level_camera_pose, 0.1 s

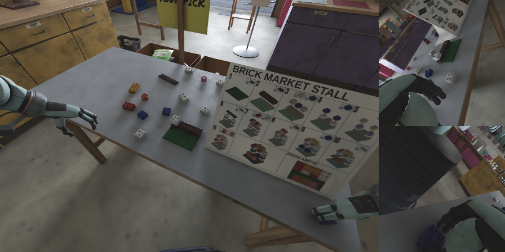R 383 469 80, -1 100 0, -100 -1 -1, 39, tips 13 14 104, 17 66 105, 4 66 105. L -328 380 300, 0 100 0, -87 0 -49, 51, tips 13 -7 104, 18 -71 105, 3 -71 105. Base. Camera 1272, 1 76 64, 100 -2 0
R596617270499600500400499499039t500500500i500500500m500500500 L418595325500600500413500451051t500500500i500500500m500500500 B500500500

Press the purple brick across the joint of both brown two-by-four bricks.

R596618270500600500400500499031t499503500i500495500m500495500 Lm500501500
